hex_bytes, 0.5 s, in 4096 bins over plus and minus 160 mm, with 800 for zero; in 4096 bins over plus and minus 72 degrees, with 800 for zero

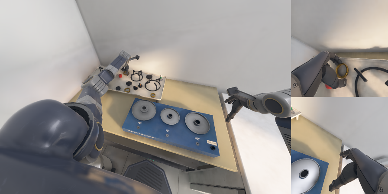R 401 402 253, 0 100 0, 47 0 88, 96, tips 15 -12 123, 21 106 124, 4 106 125, -13 107 122, -28 104 102. L -175 532 735, -2 100 2, 41 3 -91, 55, tips 15 -11 125, 24 -81 125, 6 -82 125, -10 -40 66, -21 -39 59. Base. Head 28 50. Camera 611, 0 77 64, 100 0 0

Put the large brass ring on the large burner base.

8008008008008008000008008008008008008008008008008008008008008008007F8800826800800800A128027BF8007F782A8007FF844802800800800800800800800800800800800
